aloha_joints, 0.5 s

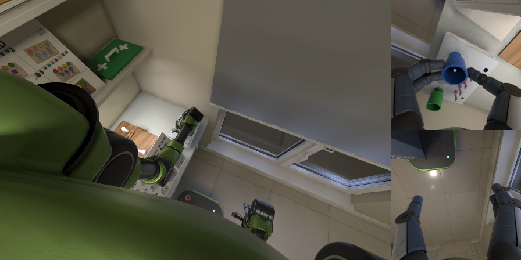R joints -1 -38 112 0 -108 1, 152 -219 118, 11 0 -99, 99 0 11, 126, tips 0 -75 146, 12 74 147, -12 74 147. L joints 0 6 80 -37 -101 -70, 467 286 139, 0 0 -100, -38 92 0, 34, tips 0 26 130, 12 -25 130, -12 -26 130. Torso joints 833. Base. Head 25 62. Camera 90 27 1040, 43 20 -88, 42 -91 0
[0.001, 0.097, 1.400, -0.645, -1.759, -1.218, 0.27, 0.000, 0.026, 0.130, 0.012, -0.025, 0.130, -0.012, -0.026, 0.130, -0.014, -0.664, 1.962, 0.005, -1.888, 0.010, 1.00, 0.000, -0.075, 0.146, 0.012, 0.074, 0.147, -0.012, 0.074, 0.147, 0.833, 0.000, 0.000, 0.000, 0.436, 1.082]

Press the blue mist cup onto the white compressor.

[0.000, 0.106, 1.350, -0.640, -1.726, -1.192, 0.15, 0.000, 0.023, 0.129, 0.012, -0.023, 0.130, -0.012, -0.023, 0.130, -0.014, -0.664, 1.962, 0.005, -1.887, 0.010, 1.00, 0.000, -0.075, 0.146, 0.012, 0.074, 0.147, -0.012, 0.074, 0.147, 0.833, 0.000, 0.000, 0.000, 0.437, 1.082]
